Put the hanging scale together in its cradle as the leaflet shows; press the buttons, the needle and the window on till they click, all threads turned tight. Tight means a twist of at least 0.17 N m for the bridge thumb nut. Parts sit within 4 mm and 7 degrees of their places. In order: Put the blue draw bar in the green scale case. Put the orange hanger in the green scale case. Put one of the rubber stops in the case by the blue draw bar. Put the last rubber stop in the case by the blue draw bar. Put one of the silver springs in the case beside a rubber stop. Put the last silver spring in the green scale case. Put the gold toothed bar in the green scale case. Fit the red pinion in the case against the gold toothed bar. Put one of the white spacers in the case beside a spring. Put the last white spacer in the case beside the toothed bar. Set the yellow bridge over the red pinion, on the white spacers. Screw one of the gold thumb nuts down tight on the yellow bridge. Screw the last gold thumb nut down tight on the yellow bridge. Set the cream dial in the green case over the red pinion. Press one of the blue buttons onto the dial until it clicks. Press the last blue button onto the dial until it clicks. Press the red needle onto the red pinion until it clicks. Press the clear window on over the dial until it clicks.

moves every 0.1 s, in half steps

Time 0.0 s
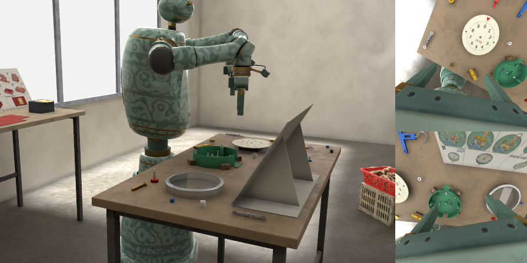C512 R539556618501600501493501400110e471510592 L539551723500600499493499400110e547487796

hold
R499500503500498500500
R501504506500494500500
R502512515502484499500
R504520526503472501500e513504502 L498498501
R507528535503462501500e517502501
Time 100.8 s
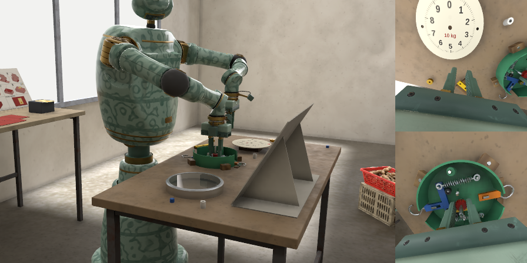C512 R519605648501600502592500461025e481528588 L536588699501600500465500406022e547518770

R498510501
R498510501
R500510500
R500508500
R500506500
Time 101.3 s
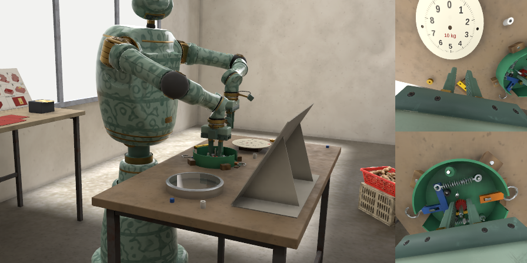C512 R519608648501600501592500461025e481529589 L536588699501600500465500406022e547518770

hold
hold
R498502501500500500510
hold
hold
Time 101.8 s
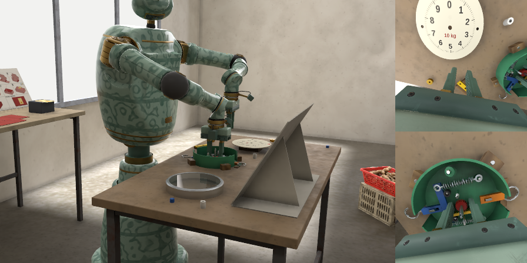C512 R519608648501600501592500461035e481530589 L536588699501600500465500406022e547518770

R500498500
R500496500
R500486500
R498472501
R500454500
R500444500
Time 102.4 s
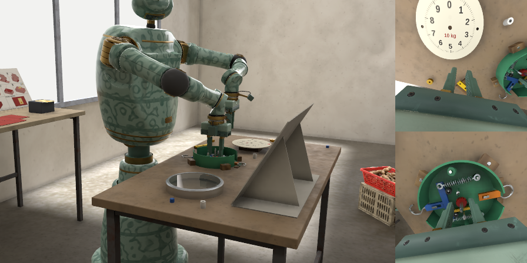C512 R519603648501600501592500461035e481526588 L536588699501600500465500406022e547518770

R500446500
R498456501
R498468501
R500480500
R500490500
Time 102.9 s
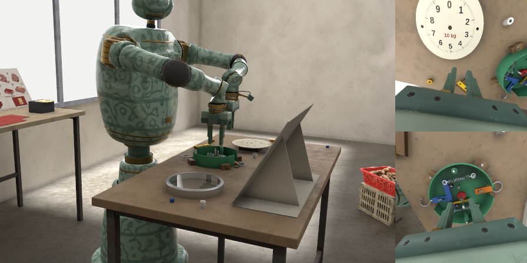C512 R519593648501600501592500461035e482519586 L536588699501600500465500406022e547518770

hold
hold
hold
B500500505
B500500519
B500500537
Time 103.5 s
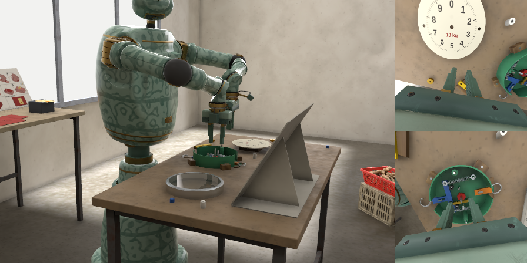C512 R520592650501600502593500463035e485519588 L536588701501600500467500406022e545518772

B500501550
B500501552
B500501542
B500500524
hold
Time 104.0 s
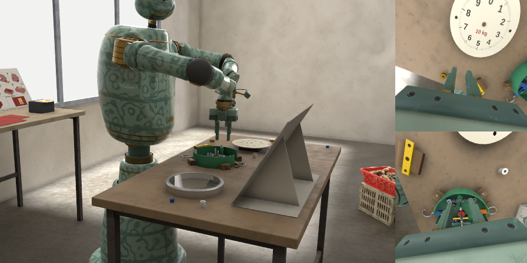C512 R526592664500600501597500478035e501519597 L534588717501600500482500402022e533518789

hold
hold
hold
hold
hold
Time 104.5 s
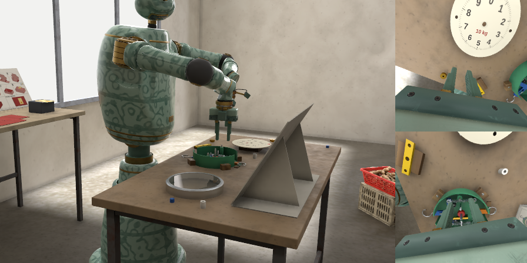C512 R526592664500600501597500477035e501519597 L534588717501600500481500402022e533518788

R502500499500502500493
R514500501500508500500
R530500503500516500500
R550502503500526500500
R571502502500538500500
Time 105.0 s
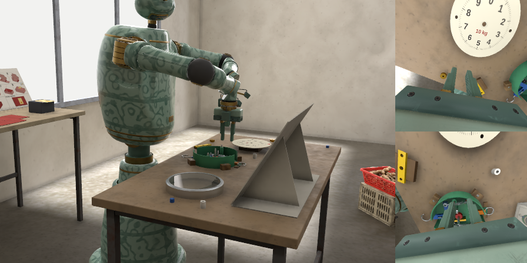C512 R533592664500600501594500466028e502519599 L534588717501600500481500402022e533518788

R588504503497546499500
R598506504497552499500
R592512506499550498500
R579520504499542498500
R555530502499528498500
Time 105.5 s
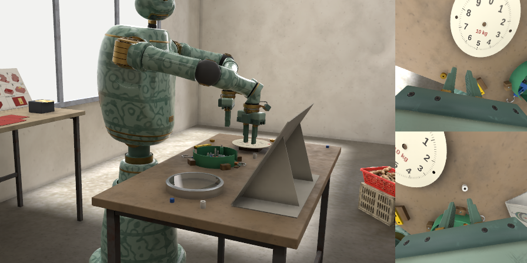C512 R556596665499600500572501431028e508521614 L534588717501600500481500402022e533518788

R533536501501518497500
R516530500501510497500
R504522500
R500510500
hold
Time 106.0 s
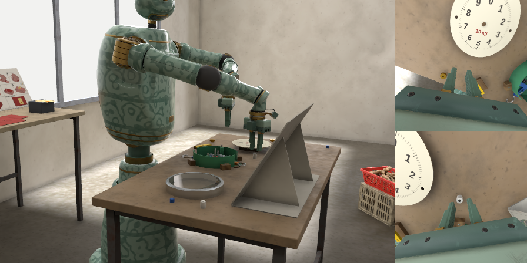C512 R560602665500600500566500424028e508526619 L534588717501600500481500402022e533518788

hold
hold
hold
R498512504
R497524507
R497526507
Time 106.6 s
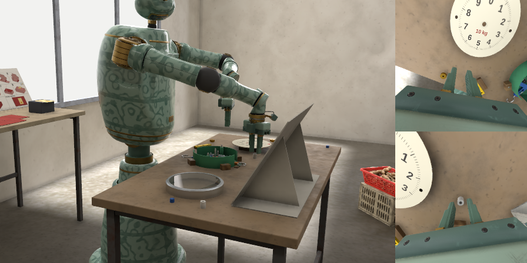C512 R560605666500600500566500425028e508527620 L534588717501600500481500402022e533518788

R499520503
hold
R499502498
hold
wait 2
R498500501500500500481
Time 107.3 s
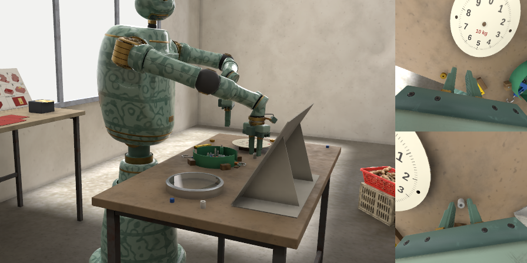C512 R560608666500600500566500425028e508529621 L534588717501600500481500402022e533518788

hold
hold
hold
R500490500
R500476500500500500494
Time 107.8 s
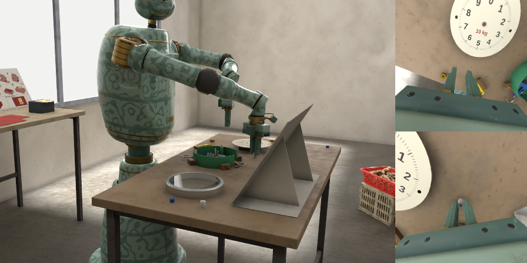C512 R560607666500600500566500425014e508529621 L534588717500600500481500402022e533518788

R493456497500498500500
R481438495500494500500
R459430490500486500500
R430438481501476502500
R407458474501470502500
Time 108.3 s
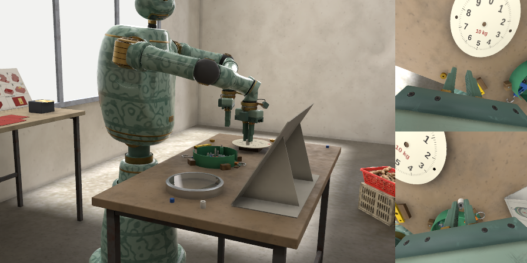C512 R550591663501600501575500434014e507519609 L534588717500600500481500402022e533518788

R393480468501466502500e469476421
R393496468499466503500e465488430
R405502473499468503500e466498443
R422508479501474502500e470506457
R439516483501480502500
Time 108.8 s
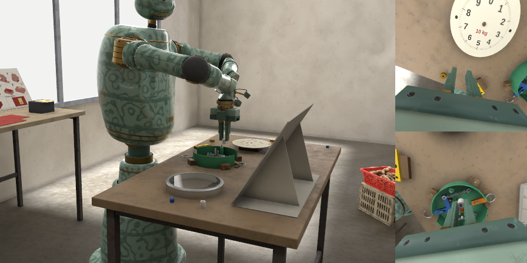C512 R526591656501600501590500456014e498517591 L534588717501600500481500402022e533518788

R458518488501486502500
R476518495499492503500
R492514498
hold
hold
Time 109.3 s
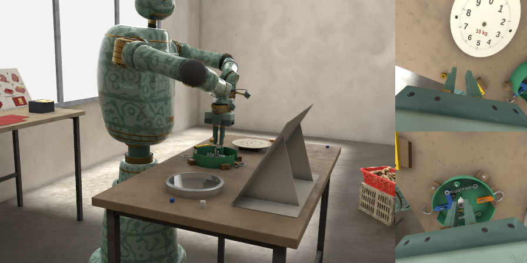C512 R522595655500600501592501461014e496519589 L534588717501600500481500402022e533518788

hold
hold
hold
R498500501
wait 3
R500502500
R498506501501500497500
R498508501
R497510499
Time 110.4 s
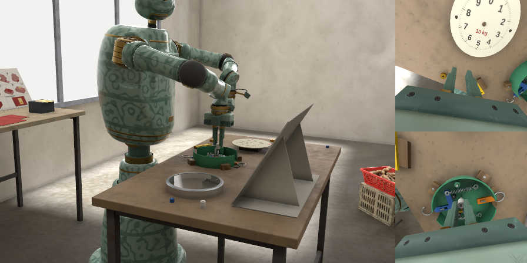C512 R521596655501600501592500461014e495520589 L534588717501600500481500402022e533518788

R500512500
R500512500
R500510500
R498510501
R498510501
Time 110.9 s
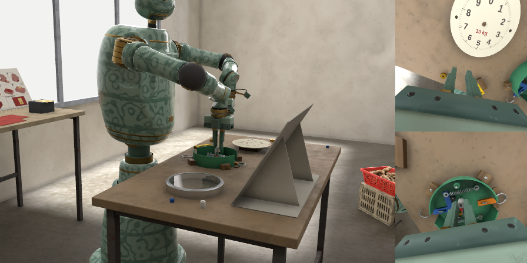C512 R521599655501600501592500461014e495522589 L534588717501600500481500402022e533518788

R498510501
R500510500
R500512500
R500500500
hold
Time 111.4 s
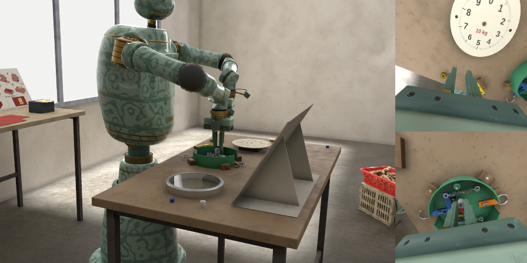C512 R521600655501600501592500461014e495523590 L534588717501600500481500402022e533518788

hold
hold
hold
hold
hold
R499502498
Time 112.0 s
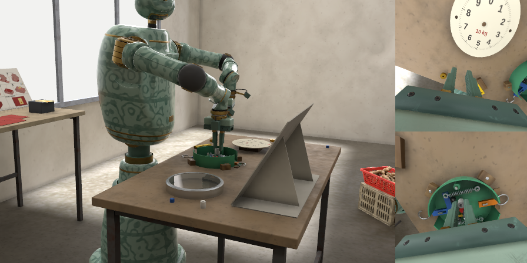C512 R522600655501600501592500461014e495523590 L534588717501600500481500402022e533518788

R497506499
R498510501
R500510500
R500510500
R498510501
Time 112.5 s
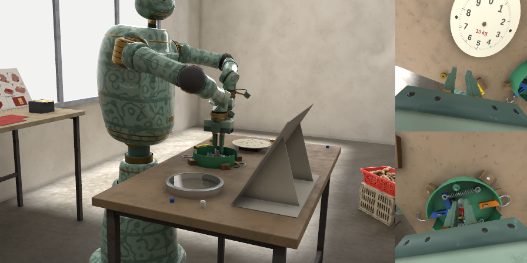C512 R522602655501600501592500461014e495525590 L534588717501600500481500402022e533518788

R498510501
R500508500
R500508500
R498510501
R498510501
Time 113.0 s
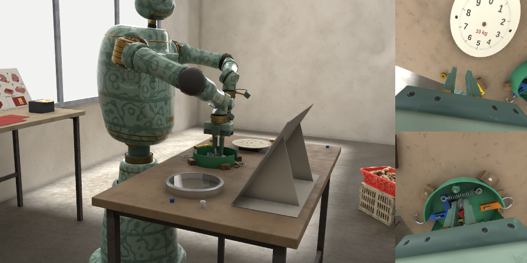C512 R522605655501600501592500461014e495527590 L534588717501600500481500402022e533518788

R498510501498500501500
hold
R500502500
hold
hold
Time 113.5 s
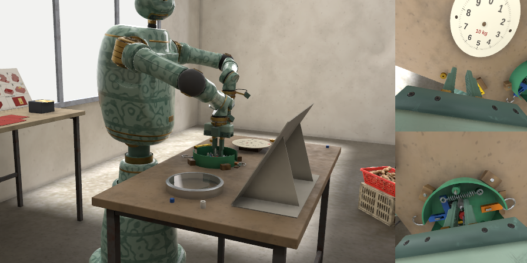C512 R521607655500600501592500461014e495527591 L534588717501600500481500402022e533518788

hold
R497500499500500500510
R497500499500500500507
hold
R500500500
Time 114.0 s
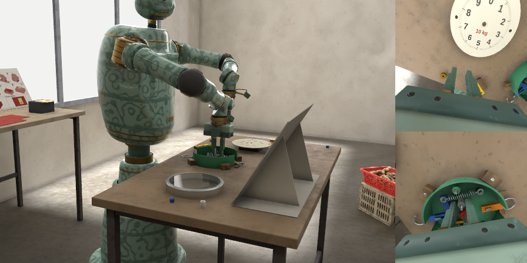C512 R521607655500600501592500461021e495527591 L534588717501600500481500402022e533518788

R500494500
R500480500
R500464500
R501446497500502500500
R499442487500504500500
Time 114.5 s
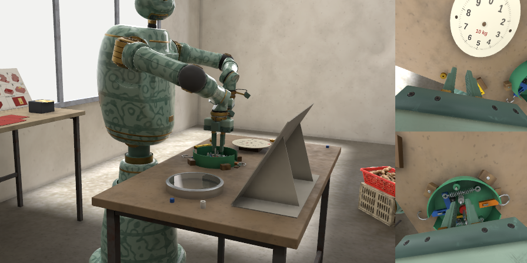C512 R521600655500600501592500460021e495523590 L534588717501600500481500402022e533518788

R496458465500512500500
R491478438500522500500
R487490412500532500500
R486496394500538500500
R484500384500542500500
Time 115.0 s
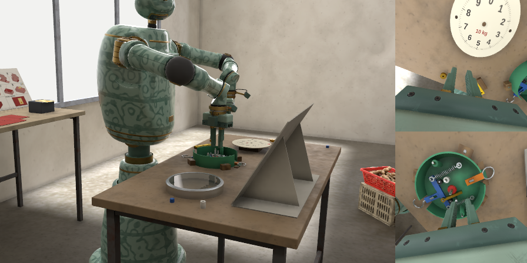C512 R519594637501600501581500441021e483517576 L534588717500600500481500402022e533518788

R484500379498542501500
R485500376498542501500
R486500378500544500500
R484500379500544500500
R485498376498544501500
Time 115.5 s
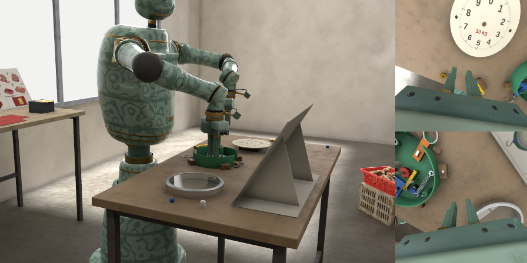C512 R516594604501600501551500414021e460514562 L534588717501600500481500402022e533518788

R485498376498544501500
R484498379498544501500
R484500379498542501500
R486500378500542500500
R485498376500544500500
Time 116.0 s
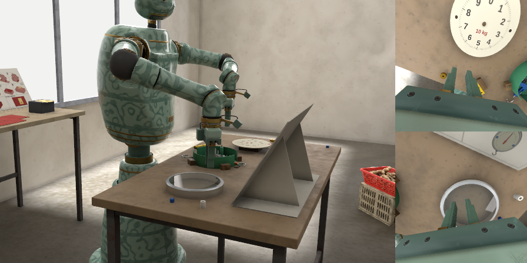C512 R512594571500600501514500401021e445512559 L534588717501600500481500402022e533518788

R484498379498544501500
R486500383498542501500
R487504392498538501500e503496501
R489510407497534499500
R493518425497528499500
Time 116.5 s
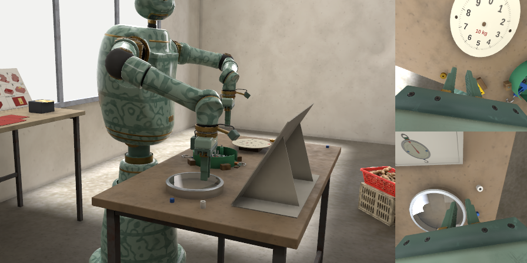C512 R508594543499600501480500402021e443512558 L534588717501600500481500402022e533518788

R495530449500518500500
R499532470500510500500
R499528487
R500518496
R498508501
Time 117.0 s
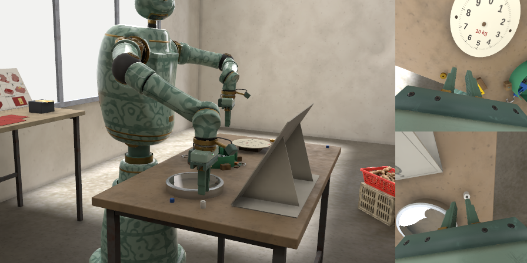C512 R507602533499600501468500405021e448515559 L534588717501600500481500402022e533518788

hold
hold
hold
hold
R498496489499500498507
R498494480
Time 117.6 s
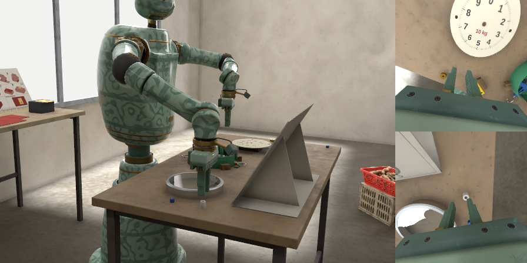C512 R507602532500600500468500405028e447515559 L534588717501600500481500402022e533518788

R498498480
R498502485
hold
hold
R498500501
hold
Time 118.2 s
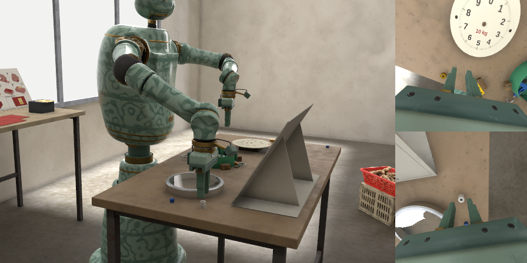C512 R507602529500600500468500405028e448516560 L534588717501600500481500402022e533518788

hold
hold
R497512499
R497526499
R497528499
R500520500
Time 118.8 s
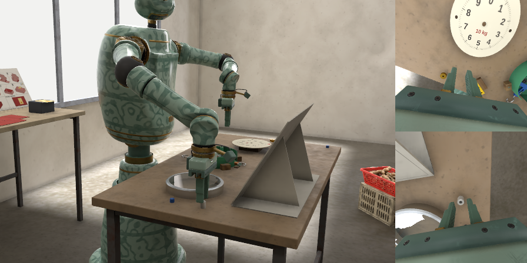C512 R506607529500600500468500405028e450518560 L534588717501600500481500402022e533518788

R500508500
hold
hold
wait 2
R498500501500500500482
hold
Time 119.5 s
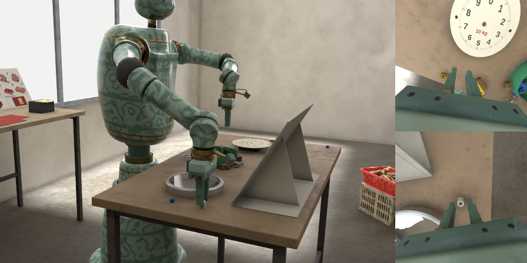C512 R506608529500600500468500405015e450518560 L534588717501600500481500402022e533518788

hold
R500498500500500500494
hold
R500500500500500500494
R500492500
R499476503
R501454509500498500500
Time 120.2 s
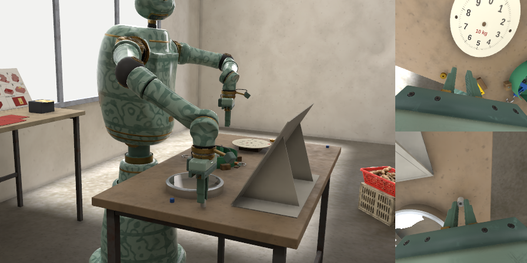C512 R507607529500600500468500405014e449517560 L534588717501600500481500402022e533518788

R501434521500492500500
R502430546500482500500
R504440577501470502500
R509460604501460502500
R510482622501454502500e487486498
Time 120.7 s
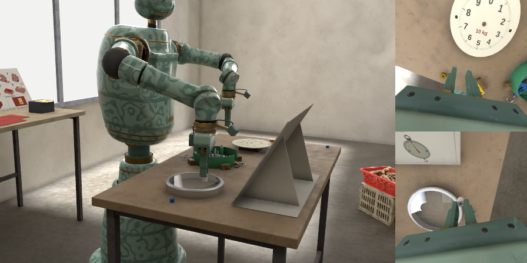C512 R508590544500600499488499401014e440511558 L534588717501600500481500402022e533518788

R510496629503450501500
R509500632503450501500
R509502632502448499500
R509500632502448499500
R509500632501450502500
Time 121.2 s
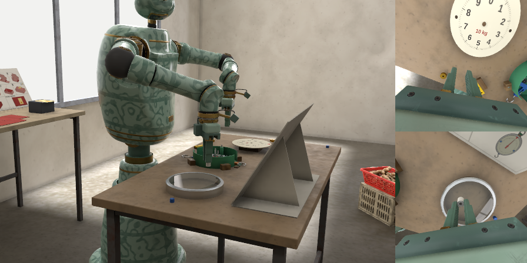C512 R511590578501600500533499406014e444511558 L534588717501600500481500402022e533518788

R510500629501450502500e563504511
R511500628502450499500
R511500628502450499500
R509500628501450502500
R509500625501452502500
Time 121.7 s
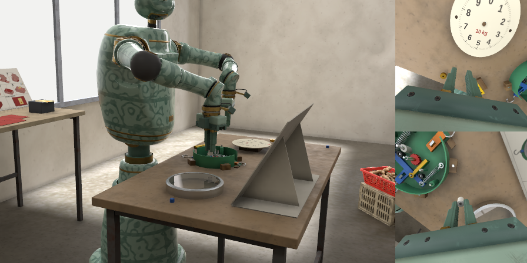C512 R513590613500600500572500430014e463513564 L534588717501600500481500402022e533518788

R509502616502456499500
R509504602502460499500
R505510583502468499500
R505516562502476499500
R503520540502484499500
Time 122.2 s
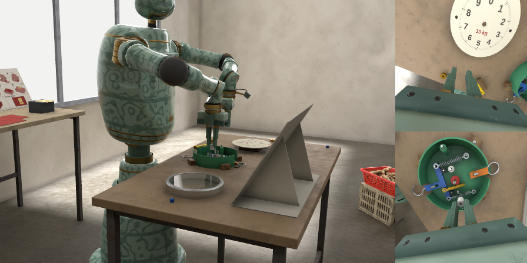C512 R515592636501600501590500456014e482518575 L534588717501600500481500402022e533518788

R500520519500492500500
R499516505
hold
hold
hold
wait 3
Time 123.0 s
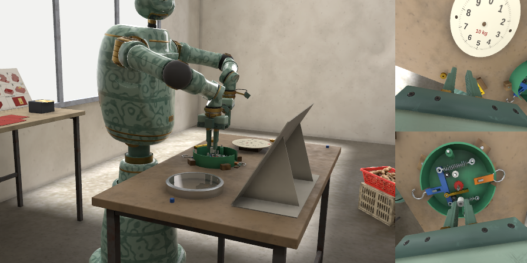C512 R515596640501600501592500461014e484520577 L534588717501600500481500402022e533518788

hold
R500500500
R501504497501500502500
R501508497
R499510498
R498510501
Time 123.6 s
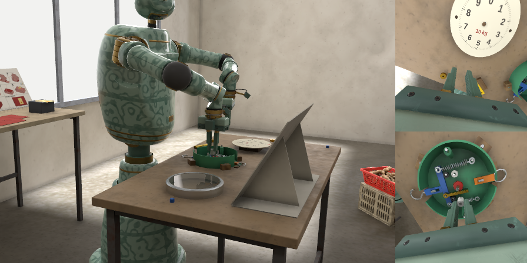C512 R515597640500600501592501461014e483521577 L534588717501600500481500402022e533518788

R498510501
R500510500
R500510500
R500510500
R498510501
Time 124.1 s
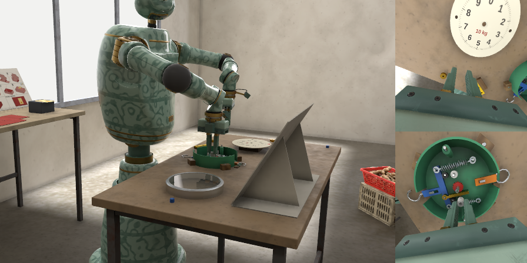C512 R515600640500600501592501461014e483523577 L534588717501600500481500402022e533518788

R498510501
R500510500
R500510500
R498510501
R498510501
